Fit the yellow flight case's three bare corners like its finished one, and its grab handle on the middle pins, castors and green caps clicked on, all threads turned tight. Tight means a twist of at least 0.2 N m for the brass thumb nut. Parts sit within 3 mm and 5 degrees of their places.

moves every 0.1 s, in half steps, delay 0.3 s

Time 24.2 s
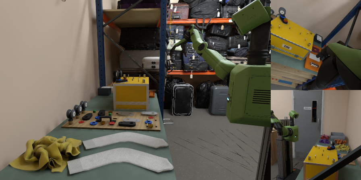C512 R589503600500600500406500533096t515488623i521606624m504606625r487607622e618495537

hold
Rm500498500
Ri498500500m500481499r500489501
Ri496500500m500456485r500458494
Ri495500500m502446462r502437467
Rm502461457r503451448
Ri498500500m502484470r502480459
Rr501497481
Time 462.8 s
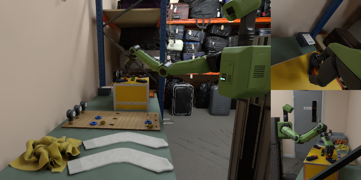C512 R485540601500600501454500589016t516527624i516572626m506544574r490540566e556527551

R524498501501506496500i500490499
R503500494i500497500
Ri500501500
hold
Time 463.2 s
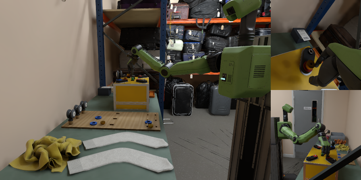C512 R492540604503600501459500591017t515524625i515568625m506544574r490540566e558528553

Ri500502500
R502498500
R497498504500498500500t500499499i500502500
R495500507
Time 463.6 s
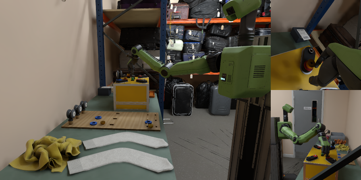C512 R492540603504600501460500592016t515524625i515568625m506544574r490540566e558529554

R490500511500496502500t500499500
R482500512499494504500
R477500505497490504500
R476500497500484500500
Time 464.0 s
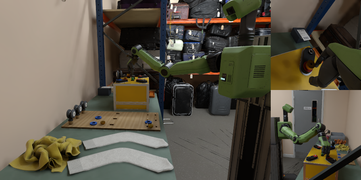C512 R491540604504600501459501591018t515524624i515570625m506544574r490540566e558528554

R481498493505478495500
R489500494510472489500
R495500495512470486500
R499500496512468484500
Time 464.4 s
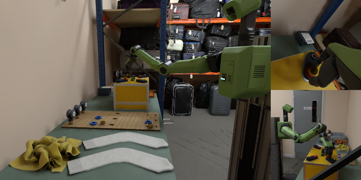C512 R486540605504600502448500585019t515523625i515570625m506544574r490540566e556525552

R499500496514468484500
R499500496516470484500
R499500496516472484500
R499500496518472484500
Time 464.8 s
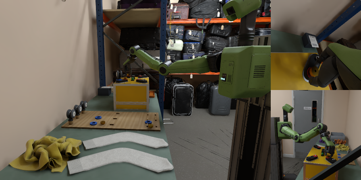C512 R486540604513598512431500573019t515523625i515570625m506544574r490540566e555525551

R499500496520474487500
R499502494520476487500
R499502496518480490500
R498500498511486494500
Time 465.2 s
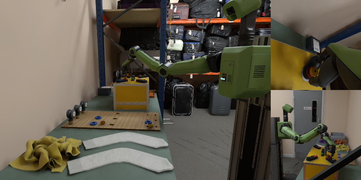C512 R486540604520594529417500556019t515523625i515570625m506544574r490540566e555527551

R500500498505494497500
R500500498502498498500
hold
hold
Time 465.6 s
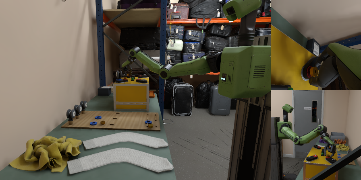C512 R485540604521589541411501545019t515523625i515570625m506544574r490540566e556531551

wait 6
Rt500506500i500496500
hold
Rt500506500i500496500
Rt500501500i500496500
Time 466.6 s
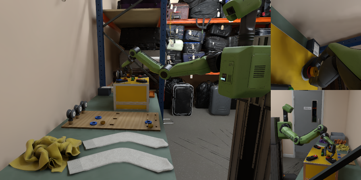C512 R485541604521588542410501545018t515524625i515570625m506544574r490540566e557532551

Rt500502499i500499500
R498500500t502518494i502484495m500500499r500500498
Rt504534486i505470487m500500497r500500497
Rt506543478i508461479r500500497
Rm500500497r500500497
Rm500500497r500500497
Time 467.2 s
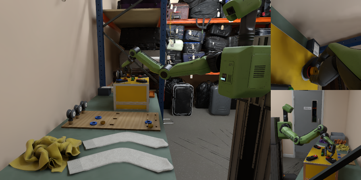C512 R486541604521588542410501545010t515529624i516564625m506544573r490540565e557532551

R498498500498502502500m500500497r500500497
R498498500495504503500m500500497r500500497
R498498502491510507500
R499498504484518510500m500500497r500501497
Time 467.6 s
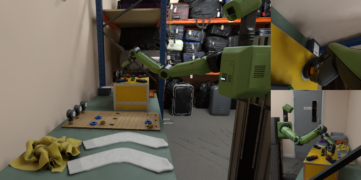C512 R486541604521588542411501545009t515530624i515564625m506544569r490540561e557532551

R499498504482522514500
R499496506482526514500i508462479m500500497
R501496506482528516500r500501499
R501498504482528516500
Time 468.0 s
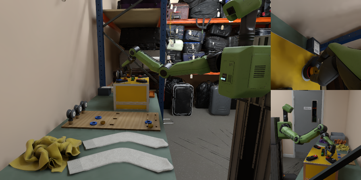C512 R485541604520593531415500553009t514530624i515564625m507544566r490541558e556529550

R503496505484528516500
R503496505486530516500
R505498505488530516500t513543478i507464480m500501499r500501499
R505498505488532514500
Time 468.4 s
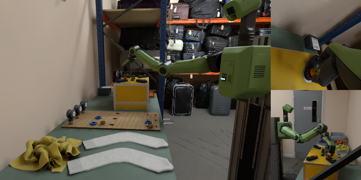C512 R485541604514598515428500569009t509530624i516563624m507544563r490542556e555526551

R507498505488532516500t517543478
R508498503490532517500
R506498503492532515500
R506498501494532515500
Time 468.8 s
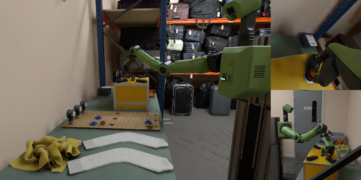C512 R485541604503600502447500585009t508530624i516563624m507545563r490543555e555525551

R506498501493532517500
R506498501493532517500
R506500499495530518500t515543477i507464481
R506500499498528516500
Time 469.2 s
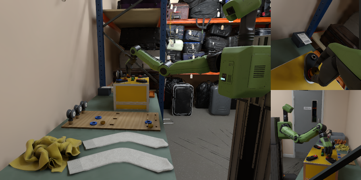C512 R486540605491600497469500595009t510529624i516563624m507545563r490543555e557527552

R506500499498524514500
R504500501499518510500
R502500500499510506500
hold
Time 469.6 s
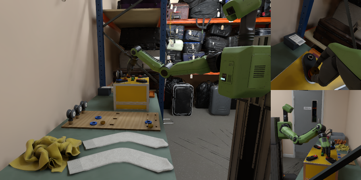C512 R486540605480598497487500599009t511530624i516564625m507545563r490543555e558529553

Rt515543477
hold
hold
hold
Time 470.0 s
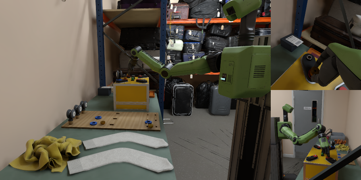C512 R486540605476597498493500600009t511530624i516564625m507545563r490543555e559530554

Rt509524492i503480493
Rt499500500i500499500
Rt500499500i500501500
R502500500t500498500i500502500
Rt501498500i500503500
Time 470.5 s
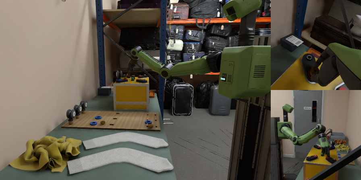C512 R486540605476597498492500600010t512530624i516564625m507545563r490543555e559530554

Rt502492500i500507500m500499503r500499503
Rt503493500m500499506r500498506
Rt503497500i500503500r500497507
Ri500499500m500500506r500499506
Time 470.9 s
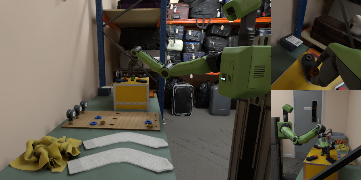C512 R486540605476597498493500600015t511526624i516567625m507545563r490543555e559530554

Rt501502500i499499500m500500506r500500504
Rr500500503
hold
hold
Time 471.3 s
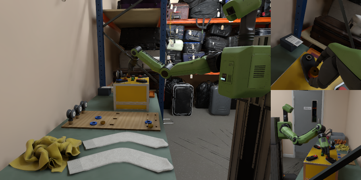C512 R486540605476597498493500600022t514521624i516572625m507544569r490540563e559530554

R500484498500500502500
R500470498499498504500
R502460500499496504500
R502460500499496504500
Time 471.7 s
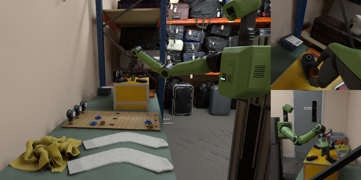C512 R486540605476597498493500600020t515522624i515572625m507544573r490540566e559530554

R500474500
hold
hold
hold
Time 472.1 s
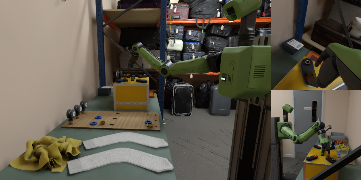C512 R486532605473596497491500600020t515522624i515572625m507544573r490540566e558527554

hold
Rt500503500i500497500
Rt501510498i501490498r500500499
Rt500502500i500498500r500500501
Rt501512497i501489497m500500499r500500499
Rt500496501i500503501m500500501r500500501
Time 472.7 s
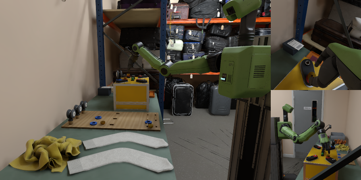C512 R486532605473596497490500600018t515524624i515570625m507544573r490540566e558526554

R500502500500498498500
R500504500501494496500
R498506500501488492500
R498510500502482486500
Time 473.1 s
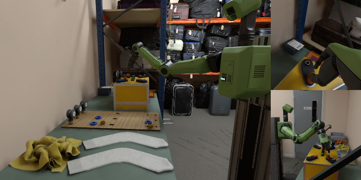C512 R486532605473596497490500600010t515529623i516565624m507544574r490540566e558526554

R498514500502476484500
R496514499505474482500
R496514497507474483500
R496516497506474485500
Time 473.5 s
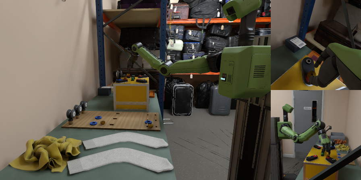C512 R486534605481598495480501598016t515525624i516568625m507544574r490540566e557525553

R496514497506478487500
R498512498506480489500
R500508498505486491500
R500504500503492496500
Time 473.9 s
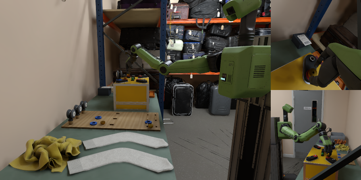C512 R486538604494600497461500592016t515525624i516568625m507544574r490540566e556524552

hold
R500500498500500500500
hold
hold
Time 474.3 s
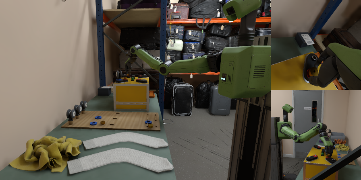C512 R486539605500600500453500588016t515525624i516568625m507544574r490540566e556524552

hold
R500502500500496498500t500499500i500502500
R498504500503492494500
R498504498505484491500t500499500
R498504498508478489500
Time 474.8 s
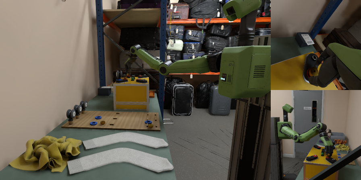C512 R486539604500600500453500588016t515525624i516568625m507544574r490540566e556525552

R498502498510474487500
R498502498512472486500
R497500495512472486500
R497500495512476488500
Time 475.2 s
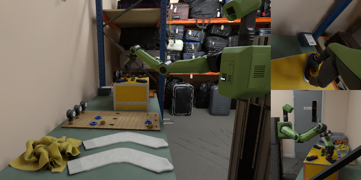C512 R486540604506600504443500582018t515524624i516570625m507544574r490540566e555524551

R498500498509484491500
R500500500507490495500
hold
hold
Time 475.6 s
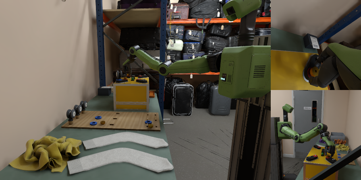C512 R485540604514598515428500569018t515524624i516570625m507544574r490540566e555525551

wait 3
Rt500505500i499496500
hold
Rt500505500i500496500
Rt500499500i500495500
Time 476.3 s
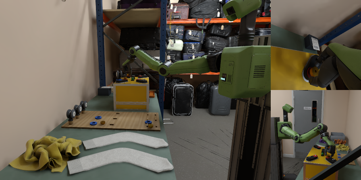C512 R485540604516597518425500566018t515524624i516570625m507544574r490540566e555526551

Rt500499500
Rt500508498i501493498r500500499
Rt502526492i504477491m500500497r500500497
Rt504539483i507464482
Rt505542479i508461478m500500497r500500497
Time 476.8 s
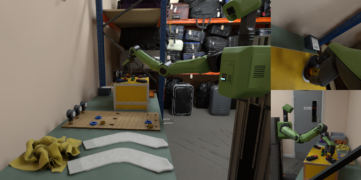C512 R485540604516597518425500566013t515526624i515565626m507544574r490540566e555526551

Rt505542479i508461478m500500497r500500497
Rm500500497r500500497
R500498500498504502500m500500497r500500497
R502498500493510505500m500500497r500501497
R502498500491518509500
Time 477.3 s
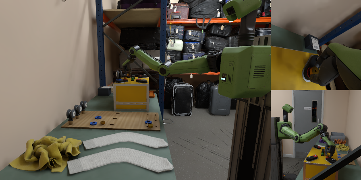C512 R486540604516597518425500566009t515530624i515564625m507544570r490540562e555526551

R502498502488522512500t506541479i508460478m500500497r500501497
R504498503488524512500
R504498503490526513500m500500497r500501498
R504498503490528515500
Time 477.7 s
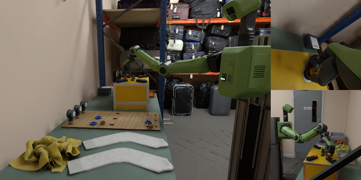C512 R486540604513598513430500572009t514530624i516564625m507544567r490541559e555525551

R506498503490528515500t511542479m500501498r500501499
R506498503492528513500
R506498501494528513500
R506498501494528513500t515542478i507461478
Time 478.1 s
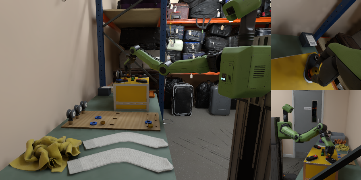C512 R485540604504600503445500584009t510530624i516564625m507544564r490542556e555525551

R508498501494522511500
R508498501497516508500
Rt519541478i507462479
hold
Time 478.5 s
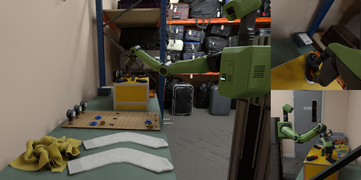C512 R485540604494600498463500593008t507531623i517563625m507545563r490543555e556526552

R506498501500502500500
hold
Rt518542478
hold
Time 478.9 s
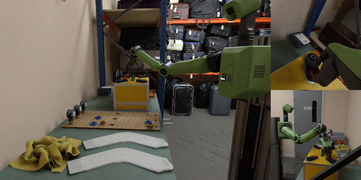C512 R485540604490599497470500595009t508531623i516564625m507545563r490543555e557527552

hold
hold
Rt513534485i505470487
Rt505512497i501489497
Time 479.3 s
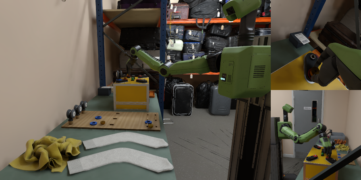C512 R486540604490599497470500595009t511530624i516564625m507545563r490543555e557527552

Rt500499500i500501500
Rt500498500i500502500
Rt500497500i500503500
Rt501497500i500503500
R500500498t502493500i500507500m500499505r500498505
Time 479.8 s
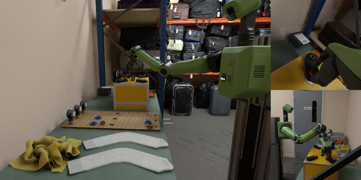C512 R486540605490599497470500595013t511528624i516565625m507545562r490543555e557527553

Rt503495500i500505500m500498507r500497506
Rt502498500i499501500m499498507r500498507
Rt502500500m499500506r500500506
Rt501501500m500500505
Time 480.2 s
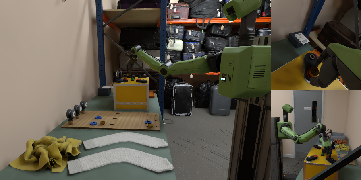C512 R486540605490599497470500596020t512522624i516572625m507544565r490541558e557527553

Rm500500502
Rm500500502r500500501
hold
hold
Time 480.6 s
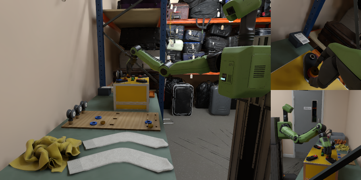C512 R486540604490599497470500596020t515522624i515571625m506543573r490541565e557527553

R500484500500500502500
R500470500499498504500
R502460500499496504500
R502460498499498504500
R502476500499498504500
R500492500
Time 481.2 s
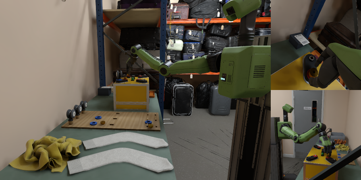C512 R486537604489599497470500595020t515522624i515571625m506543574r490540566e557525553

hold
hold
hold
B500500503
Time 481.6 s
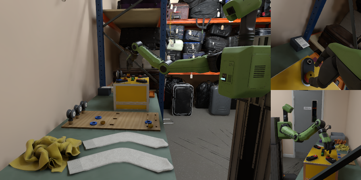C512 R486532604486599496468499595020t515522624i515571625m506543574r490540566e556523553

B500500513
B500500527
R499500496 B500500541
R497500493 B500500552
B500500562
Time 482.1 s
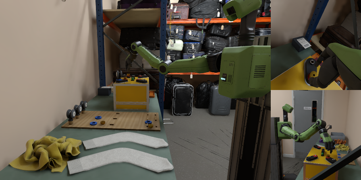C512 R481532599486599495465500594020t515522624i515571625m506543574r490540566e553523549

B500500569
R500500498 B500500573
B500500574
R500498498 B500500573
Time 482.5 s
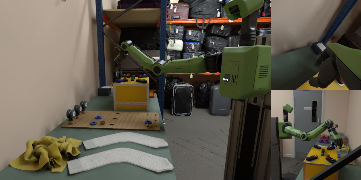C512 R461532572487599493451500587020t515522624i515571625m506543574r490540566e542523537

B500500569
B500500562
B500500552
R502500502 B500500541
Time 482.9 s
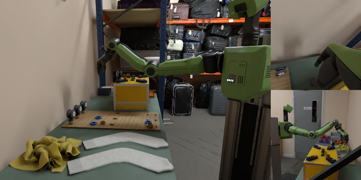C512 R440532528489599491433499574020t515522624i515571625m506543574r490540566e526523513

B500500528
R499498504 B500500514
R501498506
hold
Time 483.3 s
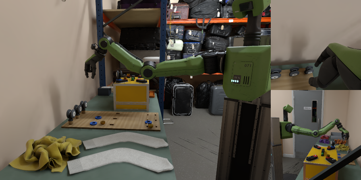C512 R431532496491599489422499563020t515522624i515571625m506543574r490540566e518523491

hold
hold
R500500498500500500500t500499500i500501500
R503508492t500497500i500503500
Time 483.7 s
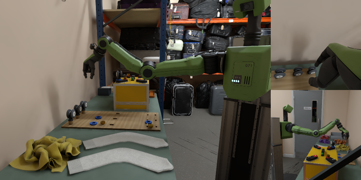C512 R431532495491599489422500562020t515522624i515571625m506543574r490540566e518523490

R506520485502502498500
R511538469504502499500
R517556454507502497500
R524570447507502495500
